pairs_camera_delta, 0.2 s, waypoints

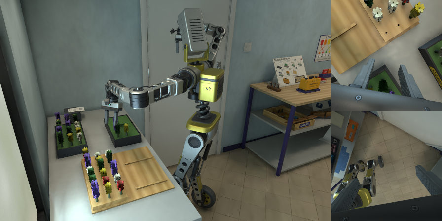R 115 -462 1902, 0 91 41, 45 -37 81, 110. L -310 68 1409, -10 98 18, -93 -15 33, 47. Base. Camera 839, 0 -91 -41

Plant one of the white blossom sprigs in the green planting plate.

R: position x=+0 y=+0 z=+0 | L: position x=+3 y=+35 z=-42 rotation rx=-0.2 ry=-0.1 rz=-0.1 | base forward=+0 left=+0 turn_left=+0.0
